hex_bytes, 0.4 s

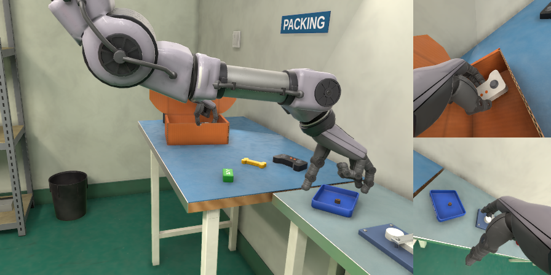R 272 273 617, 0 100 0, 100 0 8, 96, tips 15 -12 123, 26 105 124, 5 106 125, -11 40 66, -27 37 60. L 8 322 1264, 0 100 -1, -92 0 -39, 35, tips 15 -20 124, 23 -70 125, 5 -70 125, -12 -43 56, -28 -40 51. Base. Camera 377, 1 28 96, 100 -4 0

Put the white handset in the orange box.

8008008008008008000008008008008008008008008008008008008008008008008067FA961800800800C9F800800800800800800800800800800800800800800800800800800
